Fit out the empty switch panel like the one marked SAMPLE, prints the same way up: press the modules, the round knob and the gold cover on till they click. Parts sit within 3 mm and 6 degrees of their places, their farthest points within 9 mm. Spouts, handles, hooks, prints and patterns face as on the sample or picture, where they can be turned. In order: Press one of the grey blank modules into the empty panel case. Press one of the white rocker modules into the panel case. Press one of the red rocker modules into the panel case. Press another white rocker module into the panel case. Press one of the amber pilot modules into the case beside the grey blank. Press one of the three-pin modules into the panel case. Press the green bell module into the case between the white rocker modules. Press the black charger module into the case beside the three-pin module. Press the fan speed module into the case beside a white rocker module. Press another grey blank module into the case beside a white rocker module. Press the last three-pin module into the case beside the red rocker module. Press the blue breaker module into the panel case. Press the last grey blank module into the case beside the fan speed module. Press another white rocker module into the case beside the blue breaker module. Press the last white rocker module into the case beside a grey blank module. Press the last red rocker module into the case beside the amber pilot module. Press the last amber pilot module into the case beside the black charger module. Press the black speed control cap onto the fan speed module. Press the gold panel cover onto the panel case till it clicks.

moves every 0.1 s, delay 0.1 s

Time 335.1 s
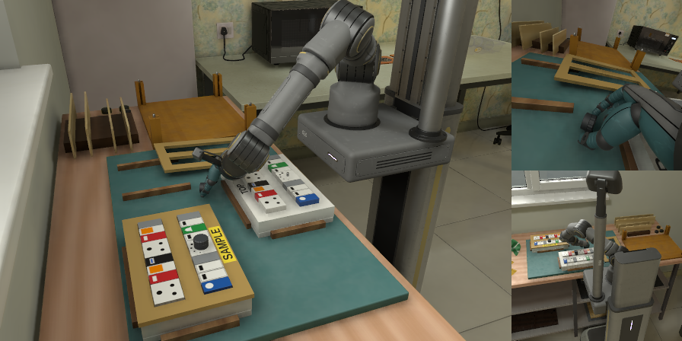C528 R475622466448585511509493599016t513520605i513559606m505537562e547537472

R499500501t500506500i500493500
Ri500493500
Rt500503499i500495499
Rt501509497i502489496m500500498
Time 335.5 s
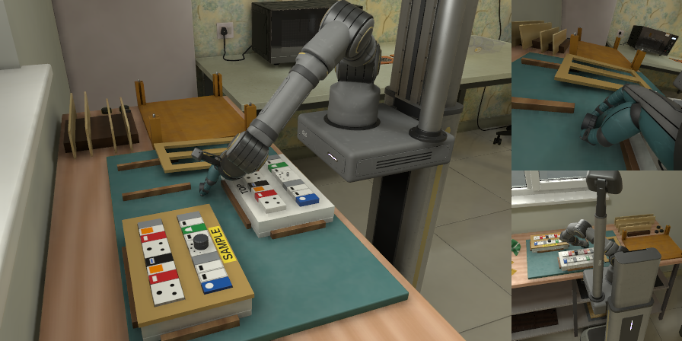C528 R475622466448585511509493599012t513522605i513556607m505537562e547537472

Rt501516495i502484494m500500497
Rt501518494i502484494
R499498501i502484494m500500497e504501498
R499495501i503484495e506501497
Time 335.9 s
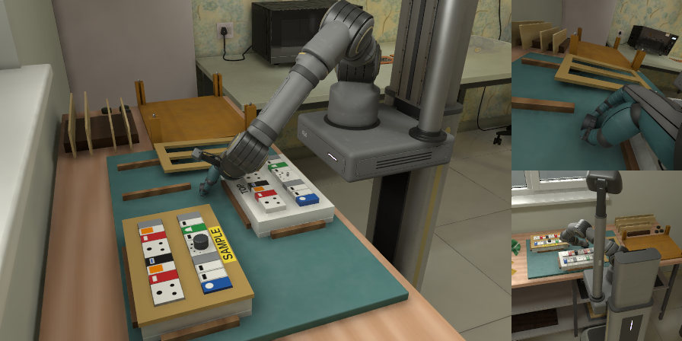C528 R474622466448585511509493599010t512523605i513554605m505537559e547537472

R500489501t502517495m500500497
R500481501
R500473501500501498500
R499466501500502496500i502483494m500500498
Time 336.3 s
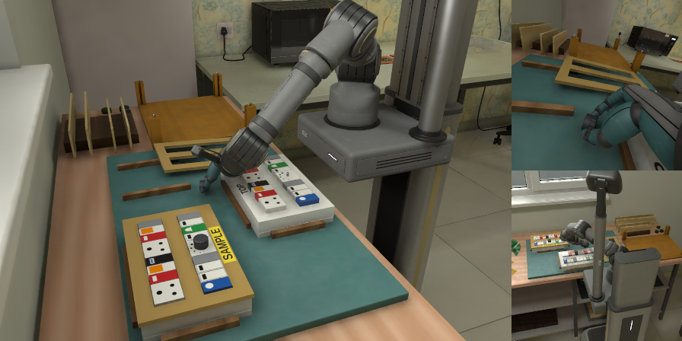C528 R475617466448585510509493599010t512523604i514554606m505537556e549535473

R500465500499503492500
R503468500498505487500
R508475500497507483500m500500498
R513480500497509480500
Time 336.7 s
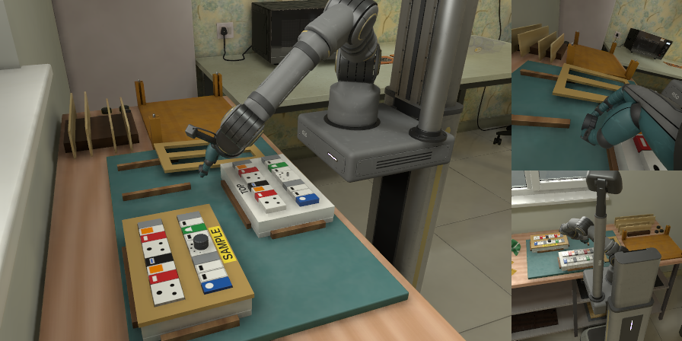C528 R475608466456589511512493599010t512523604i513554606m505537555e548529477

R516485500496509478500
R519490500496509478500
R520493500495509478500
R521495500495510478500
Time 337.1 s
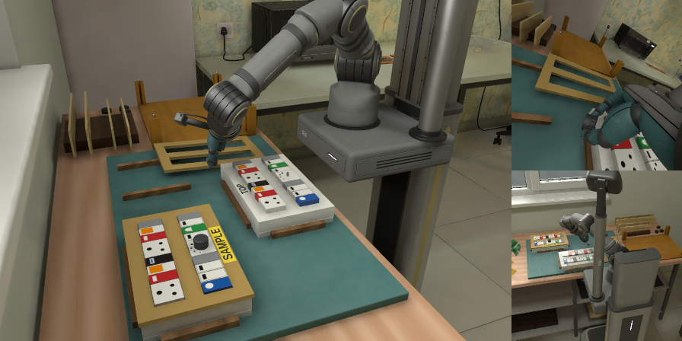C528 R481604466479597511521493598010t512523604i513554606m505537553e543528480

R521496500494510478500
R522498500493510478500
R522499500493509478500
R522500500492509479500
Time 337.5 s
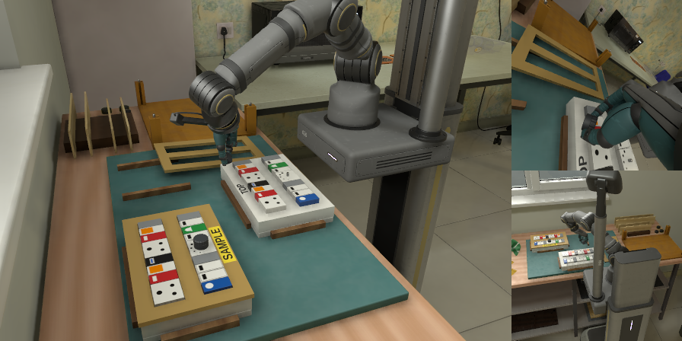C528 R489603465504600506529493595010t512523604i513554606m505537553e539528482

R522500500492509479500
R522500501491509479500t503515496i502486495m500501499
R522500501491510479500t503510498i501491498
R522501501490510479500t502508498i500492498m500501500
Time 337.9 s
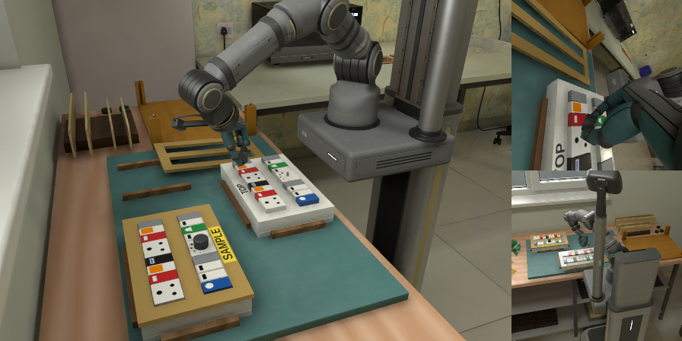C528 R497603465527596496537494593011t513523604i513554605m505537553e535528485

R522501501490510480500
R523501501490509480500t500508498
R523501502489509480500
R523501501489509481500
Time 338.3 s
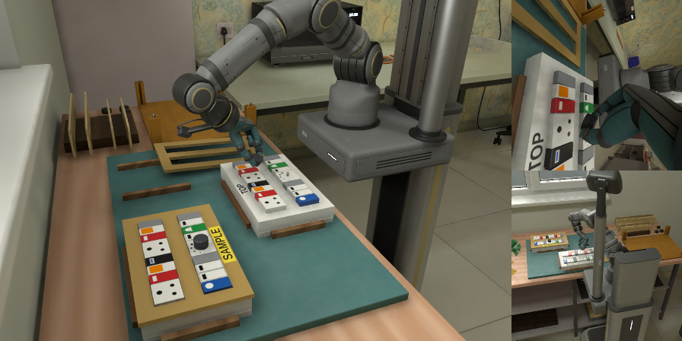C528 R505603464547587482546494589012t514522605i512555606m505538553e532528488

R523502501488509481500
R523503501488509481500
R523504501487509481500
R522505502488509482500
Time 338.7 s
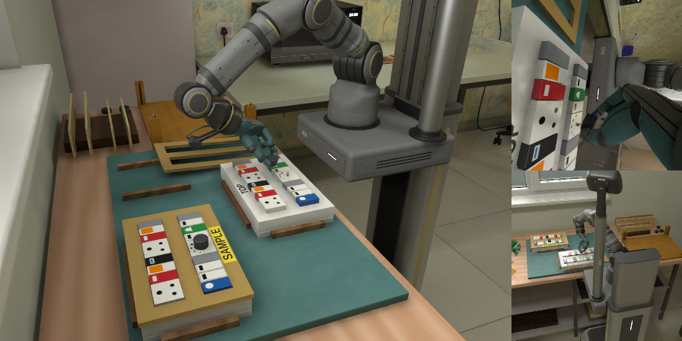C528 R513603464561572467553494585012t514522605i512555606m505538553e529527491

R519506501489508485500
R515507501491507488500
R510507501493505492500
R505506501
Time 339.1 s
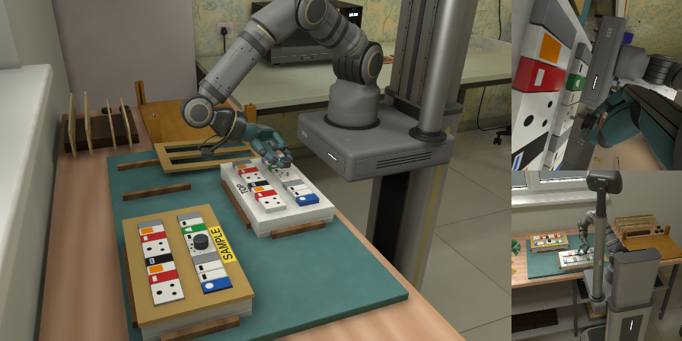C528 R520605464568556453559495580012t514522605i512555606m505538553e527528493

R502505501
Rt499508498
hold
hold
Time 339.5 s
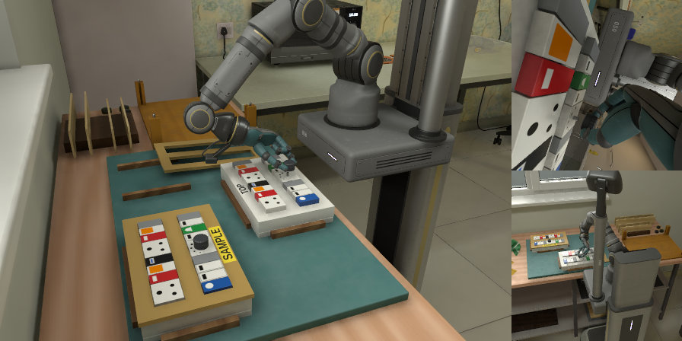C528 R521606464569553451561495579012t513522604i512555606m505538553e526529493

hold
R498501501
R497502501
R497503501
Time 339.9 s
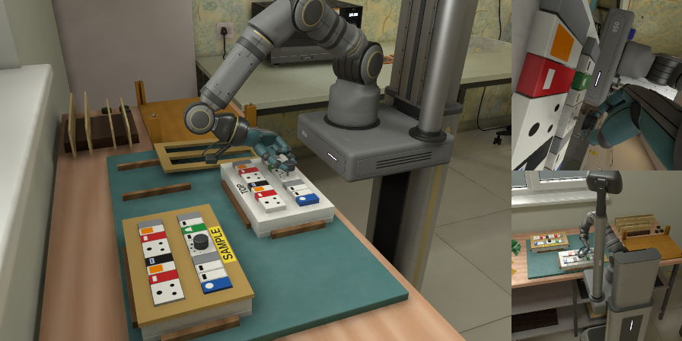C528 R520606464569554451561495579012t512522604i512555606m505538553e526529492

R498504501
R499504501
R500504500
R500504500
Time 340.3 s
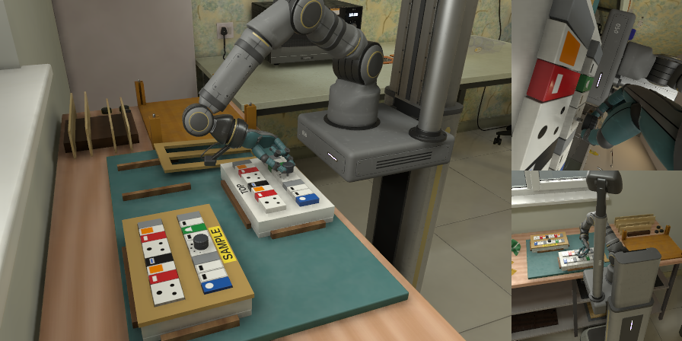C528 R520608464569553451561495579012t512522604i512555606m505538553e525530492

R500503500
R500502501
hold
hold
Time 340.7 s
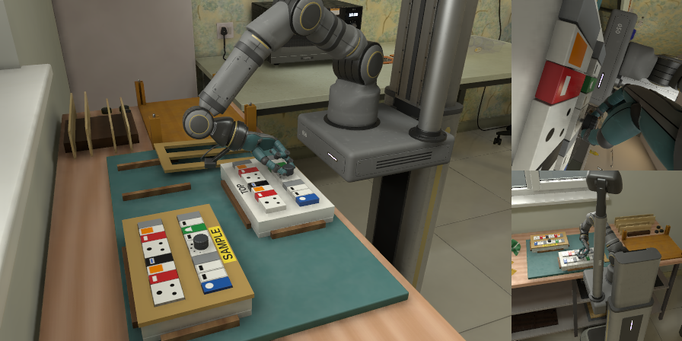C528 R520609464569553451561495579012t512522604i512555606m505538553e525531492

hold
R500501500
R500502500
R499503500
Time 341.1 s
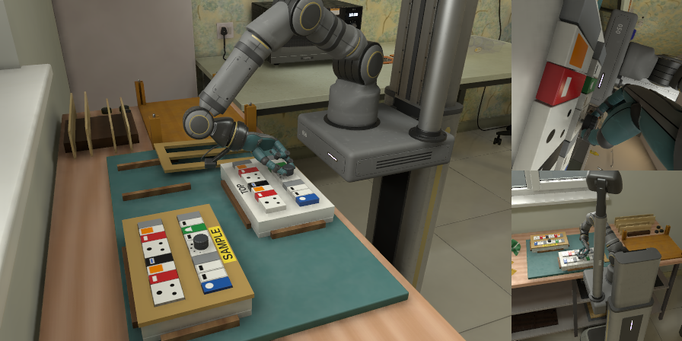C528 R520609464569554451561495579012t512522604i512555606m505538553e525531492

R499504501
hold
R500503501
hold
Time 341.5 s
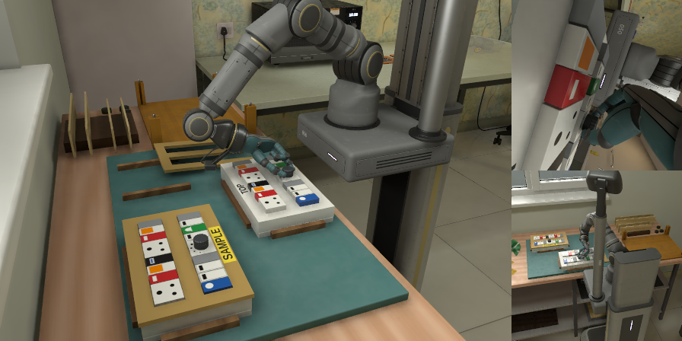C528 R520610464569554451561495579012t512522604i512555606m505538553e524532492

hold
Rt502510498i502489497
Rt502511497i502488496
Rt502513497i502486496
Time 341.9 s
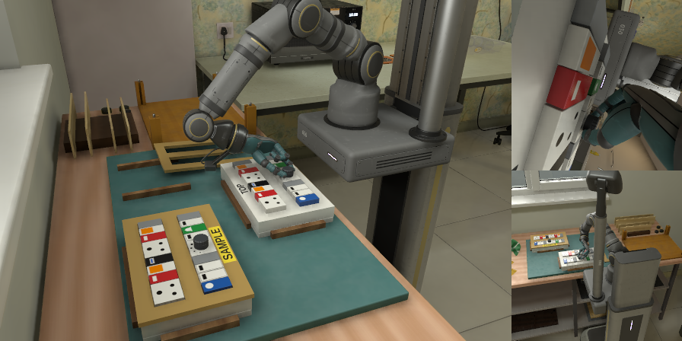C528 R520611464569553451561495579011t511523604i513554605m505538553e524532492

Rt503515496i503485495
Rt501508498i501493498
Rt500499500i500501500
R500499501
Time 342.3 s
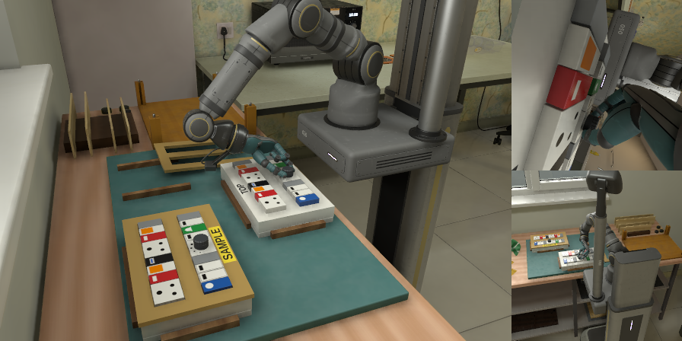C528 R520611464569554451561495579012t511522604i513555605m505538553e524532492

Rt500498500i500502500
R500498500500499500500t500498500i500502500
R500498500501498501500t500497500i500503500
R500496500502496503500t501495500i500506500m500499503
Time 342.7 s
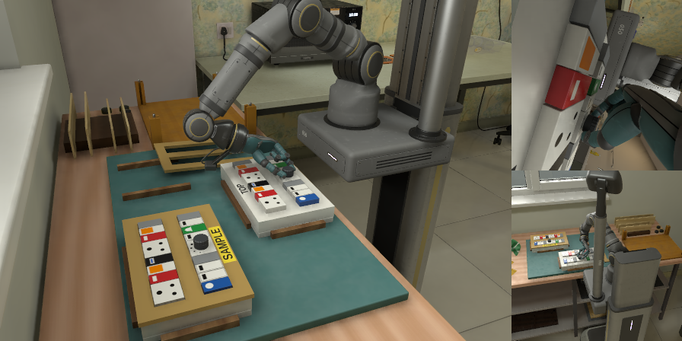C528 R520610464569554452560495580016t511520604i513557605m505538553e525532491

R500494500504494505500t502497500m500498506
R500491499505491508500i500503500m500498506
R500489498507489511500m500500506
R500488498507487514500
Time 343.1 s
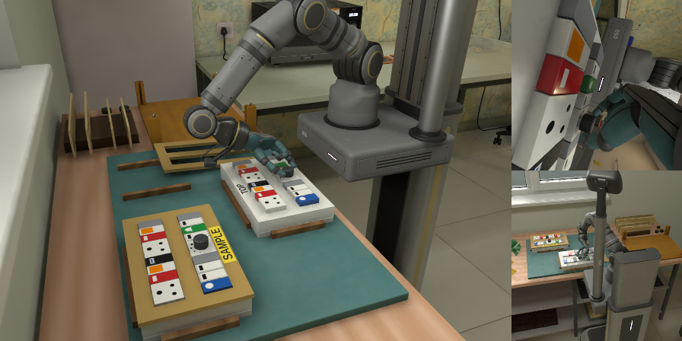C528 R520608464568563462552495585020t512517604i513562605m505536560e528529490

R501488498508485516500
R501489498507484516500m500500502
R501491498507484516500m500500501
R501493498506486515500
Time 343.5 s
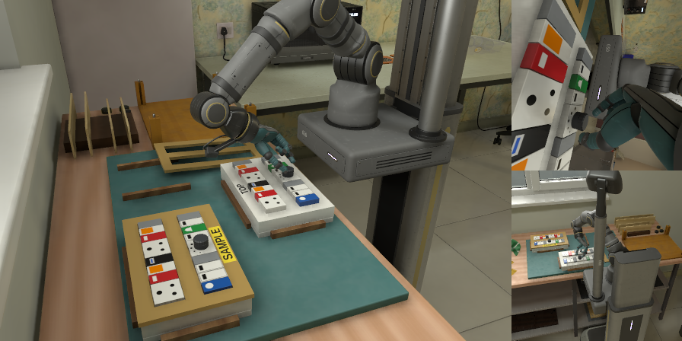C528 R520605463562575477539496592020t512517604i513562605m505537562e534525488

R501495499505488514500
R501497499503491511500
R500498500502493508500
hold
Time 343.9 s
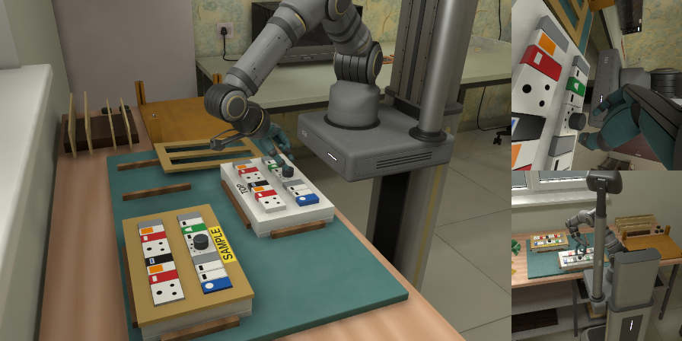C528 R520605463553584487529497596020t512517604i513562605m505537562e539522487

hold
hold
R500500501
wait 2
R500499501500499501500t500505500i500494500
R500499501501497503500
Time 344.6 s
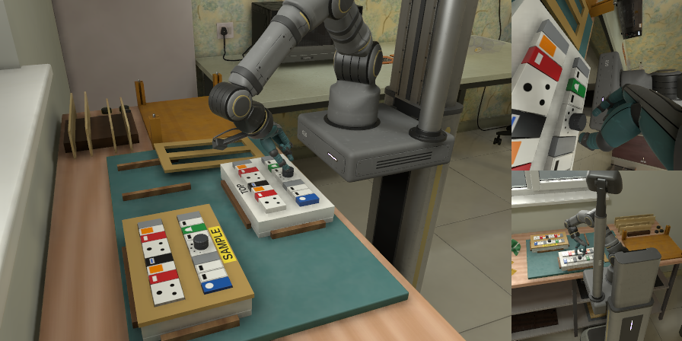C528 R520605463552585488527497596020t512517604i513562606m505537562e540522487

R500499500501495506500i500494500
R500499500502493508500t500504500i500494500
R501499499502490511500t500504500i500494500
R502499500502487514500t500504500i500494500
